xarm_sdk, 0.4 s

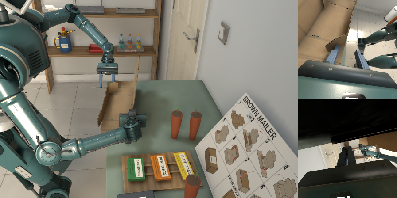R 506 -91 885, 8 95 -30, -100 8 0, 5. L 394 160 881, -7 -76 -64, -100 10 0, 50. Base. Camera 412 -1056 1609, 14 82 -55, 99 -14 5
right.set_servo_cartesian([506.0, -90.8, 885.4, -180.0, 72.5, -94.6])
right.set_gripper_position(42)
left.set_servo_cartesian([394.2, 159.6, 880.6, 180.0, -50.1, -95.5])
left.set_gripper_position(386)
base.move(0.0, 0.0, 0.0)

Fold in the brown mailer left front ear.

right.set_servo_cartesian([505.4, -89.9, 885.4, -179.7, 72.4, -94.0])
right.set_gripper_position(0)
left.set_servo_cartesian([397.0, 107.3, 880.7, 180.3, -50.0, -95.6])
left.set_gripper_position(388)
